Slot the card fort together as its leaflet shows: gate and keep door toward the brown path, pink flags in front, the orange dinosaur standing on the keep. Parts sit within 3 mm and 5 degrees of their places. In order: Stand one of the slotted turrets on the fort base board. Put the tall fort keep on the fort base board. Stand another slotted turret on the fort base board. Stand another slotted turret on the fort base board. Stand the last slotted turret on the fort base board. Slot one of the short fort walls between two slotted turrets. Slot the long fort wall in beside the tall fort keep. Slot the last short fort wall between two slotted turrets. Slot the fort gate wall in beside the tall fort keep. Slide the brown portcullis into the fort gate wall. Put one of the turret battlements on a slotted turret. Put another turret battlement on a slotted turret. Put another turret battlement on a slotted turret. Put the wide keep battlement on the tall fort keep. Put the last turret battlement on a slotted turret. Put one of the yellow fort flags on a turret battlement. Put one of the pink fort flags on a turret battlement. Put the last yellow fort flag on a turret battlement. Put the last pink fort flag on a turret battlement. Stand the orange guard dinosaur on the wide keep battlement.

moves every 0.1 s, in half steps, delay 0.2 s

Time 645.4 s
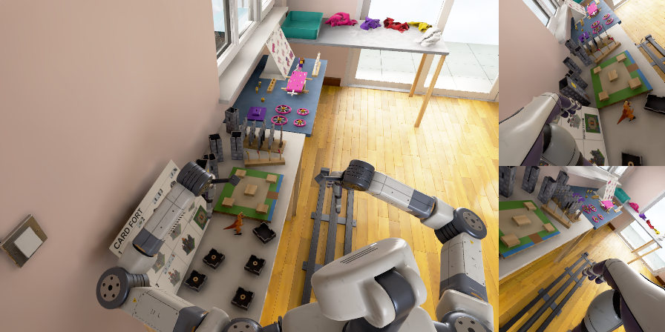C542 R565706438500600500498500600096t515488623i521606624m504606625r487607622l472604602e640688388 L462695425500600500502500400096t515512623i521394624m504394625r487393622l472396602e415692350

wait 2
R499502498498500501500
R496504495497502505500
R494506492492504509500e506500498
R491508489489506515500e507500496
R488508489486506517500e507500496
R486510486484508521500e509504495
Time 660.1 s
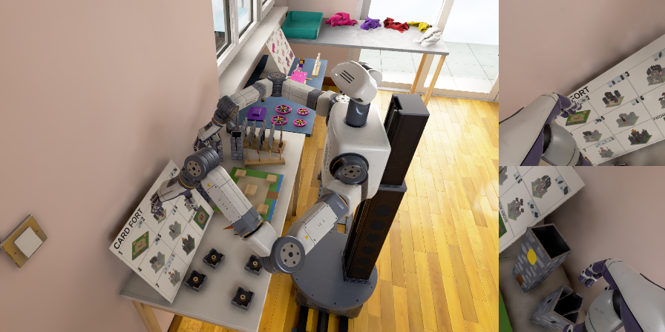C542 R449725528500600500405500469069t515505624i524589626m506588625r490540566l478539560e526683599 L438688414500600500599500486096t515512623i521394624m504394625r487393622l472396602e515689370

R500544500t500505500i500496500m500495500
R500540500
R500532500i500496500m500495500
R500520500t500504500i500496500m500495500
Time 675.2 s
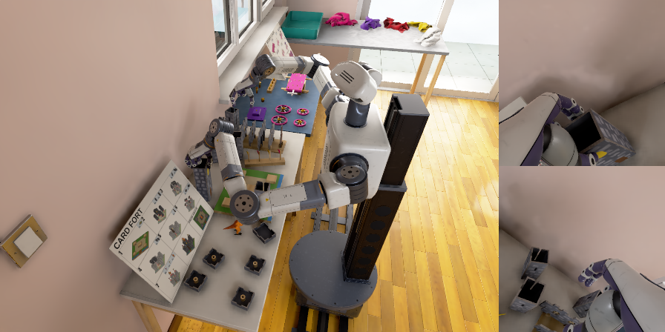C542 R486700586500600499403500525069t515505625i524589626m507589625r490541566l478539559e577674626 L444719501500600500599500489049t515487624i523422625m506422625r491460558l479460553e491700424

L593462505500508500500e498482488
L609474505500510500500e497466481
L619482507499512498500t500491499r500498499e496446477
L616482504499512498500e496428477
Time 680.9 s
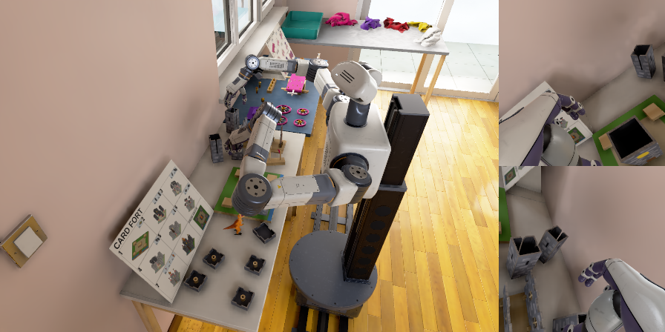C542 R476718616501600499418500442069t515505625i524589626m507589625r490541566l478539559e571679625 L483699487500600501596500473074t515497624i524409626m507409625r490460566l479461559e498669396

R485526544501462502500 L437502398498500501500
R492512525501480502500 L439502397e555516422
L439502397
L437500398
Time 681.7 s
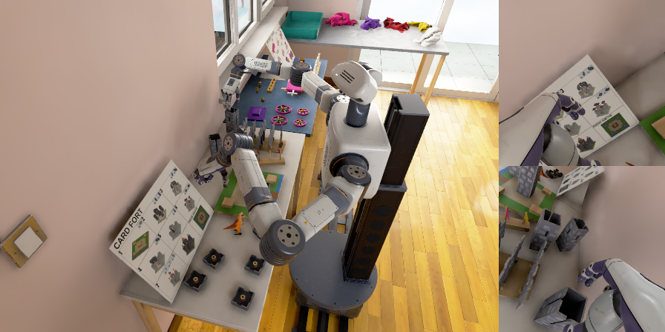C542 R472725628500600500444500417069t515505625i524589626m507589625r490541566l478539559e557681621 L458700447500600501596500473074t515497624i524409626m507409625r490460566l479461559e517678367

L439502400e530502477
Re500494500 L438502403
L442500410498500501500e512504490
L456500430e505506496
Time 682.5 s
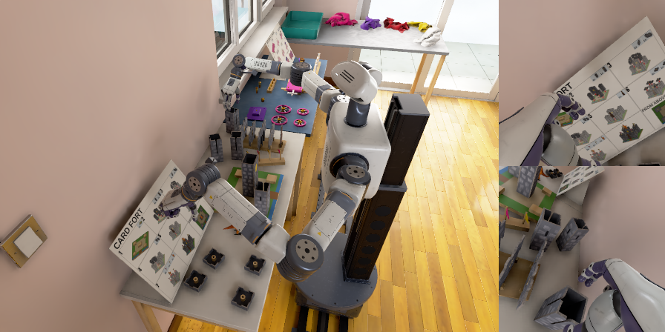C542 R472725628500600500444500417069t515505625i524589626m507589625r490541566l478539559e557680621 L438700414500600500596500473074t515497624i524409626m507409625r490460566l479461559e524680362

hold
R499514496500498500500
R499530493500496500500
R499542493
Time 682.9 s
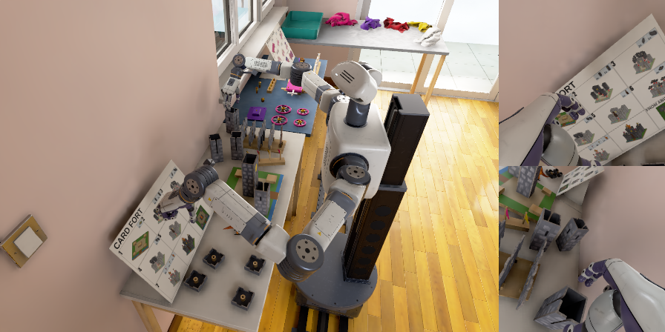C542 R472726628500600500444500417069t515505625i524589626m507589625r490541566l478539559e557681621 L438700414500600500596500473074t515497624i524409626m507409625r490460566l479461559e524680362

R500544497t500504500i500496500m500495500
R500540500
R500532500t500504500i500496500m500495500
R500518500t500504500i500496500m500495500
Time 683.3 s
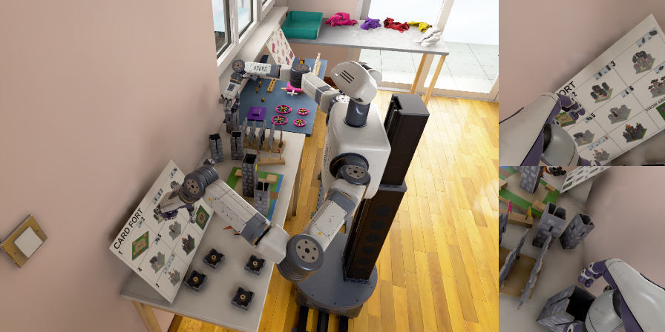C542 R471734627500600500445500416063t515508625i524586626m507585625r490541566l478539559e557684621 L438700414500600500596500473074t515497624i524409626m507409625r490460566l479461559e524680362

R500512500t500504500i500495500m500495500
Rt500504500i500495500m500495500
Rt500504500i500495500m500495500
Rt500499500i500495500m499500500
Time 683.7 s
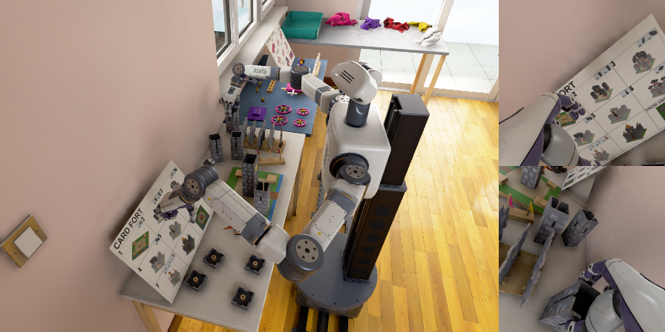C542 R471737627500600500445500416053t515512625i524580626m507580625r490541566l478539559e557685621 L438700414500600500596500473074t515497624i524409626m507409625r490460566l479461559e524680362

R500502500i500498500
Rt500505500m500498500
Rt501511499i500498499m500495499r500500497l500500497
Ri500497499l501500497
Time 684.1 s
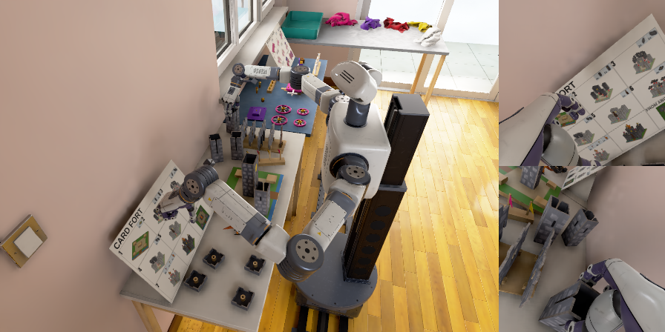C542 R471737627500600500445500416052t515511625i524578626m506579625r490541566l478539559e557685621 L438700414500600500596500473074t515497624i524409626m507409625r490460566l479461559e524680362

Ri499495500m500494499r500500497
Rr500500497l501501498
Rl501500498
Rt500509499r500500497l500500498
R500488500i500496499l500500498
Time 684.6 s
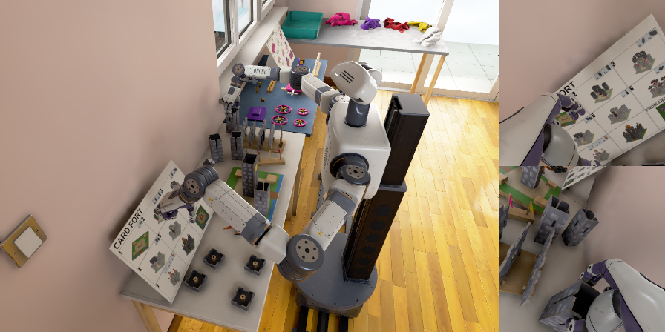C542 R471737627500600500445500416050t515513624i523578626m506578625r490541561l479540556e557685621 L438700414500600500596500473074t515497624i524409626m507409625r490460566l479461559e524680362

R500470500r500501497l500500498
R500444500e497476500
R500428500r500501498l500501498e499468498
R499418498
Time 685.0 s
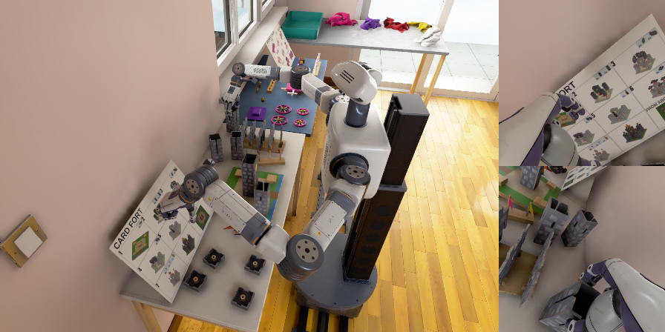C542 R471733627500600500445500416050t515513624i524578625m506578625r490541558l479540553e557683621 L438700414500600500596500473074t515497624i524409626m507409625r490460566l479461559e524680362

R499416498
R500418500r499501499l500501499
R500418500
R500416497
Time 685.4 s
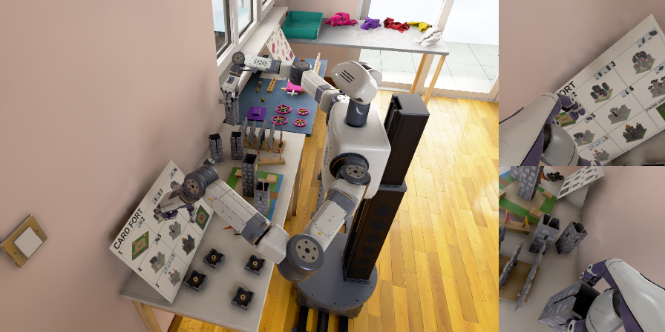C542 R471718627500600500445500416050t515513624i524578625m506578625r490542557l478541551e556677620 L438700414500600500596500473074t515497624i524409626m507409625r490460566l479461559e524680362

R499416490
R500428469500498500500e498466494
R499444440500496500500
R500466411502494499500
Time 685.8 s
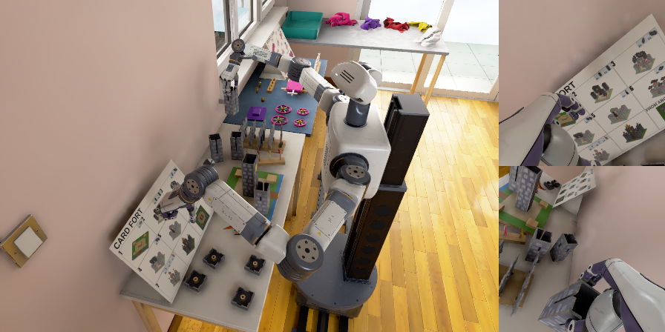C542 R471701626500600500445500416050t515513624i524578625m506578625r490542556l478542551e554671619 L438700414500600500596500473074t515497624i524409626m507409625r490460566l479461559e525680362

R500486392500492500500
R500502382499492498500
R500506379499492498500e508502504 L500500500
R498506381499492498500e502496499
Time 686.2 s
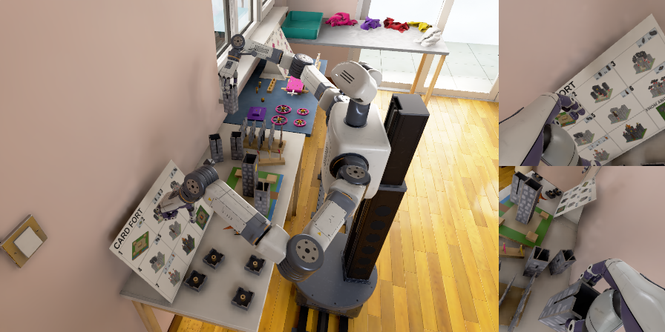C542 R471696608500600501449500414050t515513624i524578625m506578625r490542556l478542551e557670620 L438700414500600500596500473074t515497624i524409626m507409625r490460566l479461559e524680362

R498504378498492501500e495496497
R498506378498492501500e489496493
R500506379498492501500
R501506381499492498500
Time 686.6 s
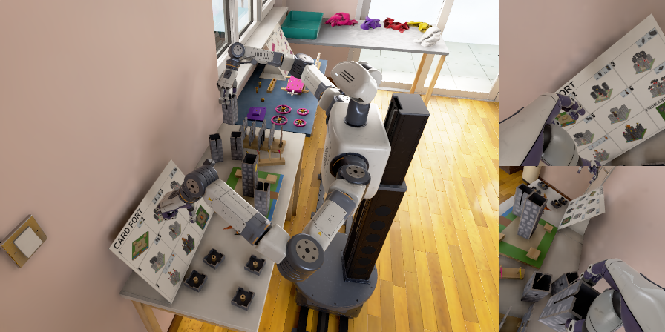C542 R471697584500600500453500411050t515513624i524578625m506578625r490542556l478542551e556669619 L438700414500600500596500473074t515497624i524409626m507409625r490460566l479461559e525680362

R500504382499494498500
R500504382500494500500e462486477
R500504379498492501500e458482473
R498504381498492501500e454482468
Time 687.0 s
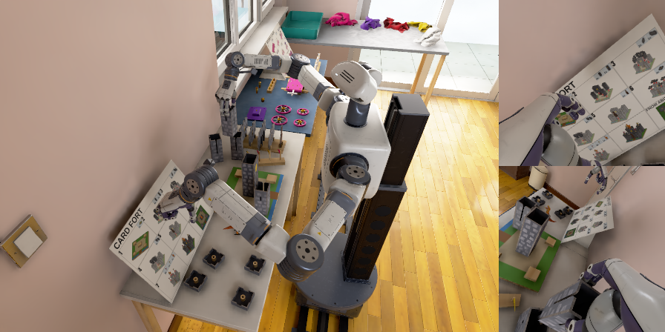C542 R471698561501600500458501409050t515513624i524578625m506578625r490542556l478542551e549668615 L438700414500600500596500473074t515497624i524409626m507409625r490460566l479461559e525680362

R500506379498492501500e446486462
R498506381500492500500e445484457
R500504379500492500500e442484450
R498504381498492501500e443482446
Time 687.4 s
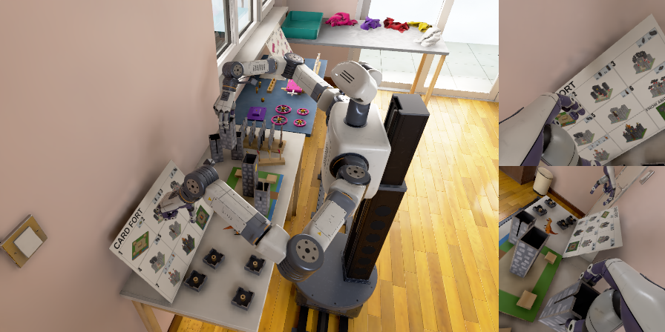C542 R471699537500600500463500407050t515513624i524578625m506578625r490542556l478542551e539664608 L438700414500600500596500473074t515497624i524409626m507409625r490460566l479461559e525680362

R501504378498492501500e444482440
R500506382498494501500e446482436
R500506379500494500500e445484429
R498510384500492500500e446488425
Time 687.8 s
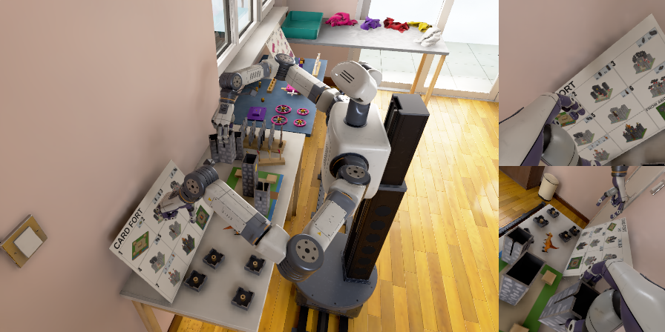C542 R471700514500600500468500405050t515513624i524578625m506578625r490542556l478542551e528661596 L438700414500600500596500473074t515497624i524409626m507409625r490460566l479461559e525680362

R501522387499492498500e449496425
R500544408498494501500e459508440
R501570439e470524462
R501586470498498501500e481534484
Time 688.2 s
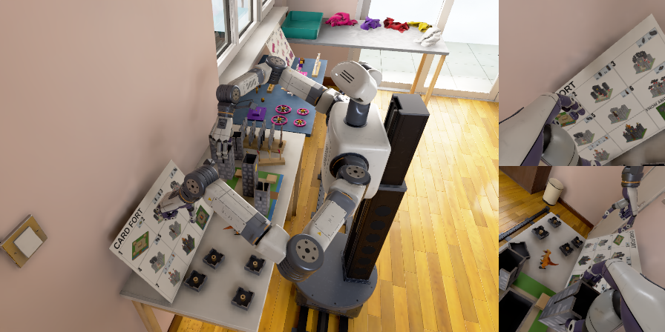C542 R471703491501600500473501404050t515513624i524578625m506578625r490542556l478542551e518660582 L438700414500600500596500473074t515497624i524409626m507409625r490460566l479461559e525680362

R501592492
R500584500
R500568500
R500542500
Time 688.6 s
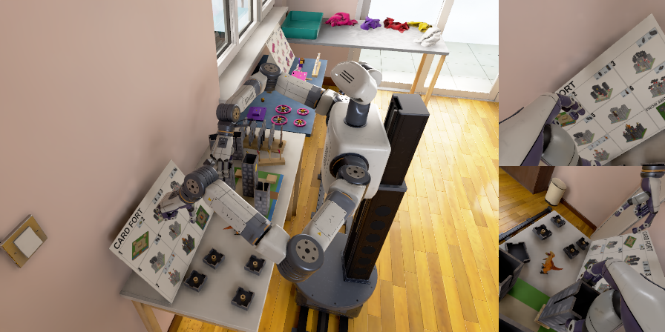C542 R472719485501600500474500403050t515513624i524578625m506578625r490542556l478542551e515667580 L438700414500600500596500473074t515497624i524409626m507409625r490460566l479461559e525680362

hold
hold
hold
hold
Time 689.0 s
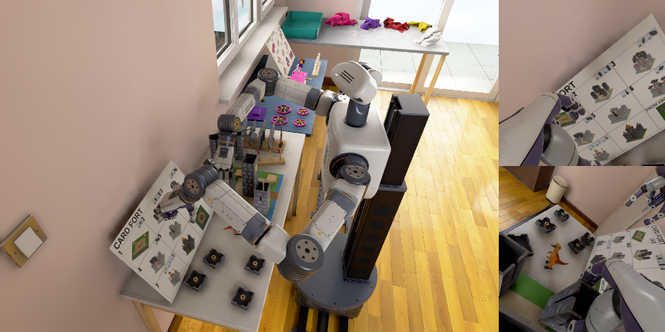C542 R472727485500600500474500403050t515513624i524578625m506578625r490542556l478542551e515670580 L438700414500600500596500473074t515497624i524409626m507409625r490460566l479461559e525680362

hold
R500502500
R499506498501500502500
R499510496
R499510496501500502500
R500510497
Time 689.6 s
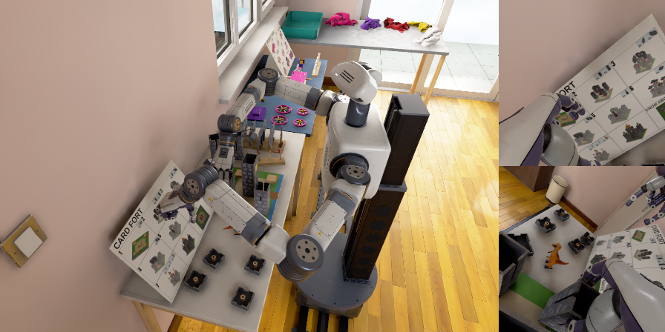C542 R471727485500600500474500403050t515513624i524578625m506578625r490542556l478542551e515670580 L438700414500600500596500473074t515497624i524409626m507409625r490460566l479461559e525680362

R500510500
R500512500
R500510500
R500510500e498496494
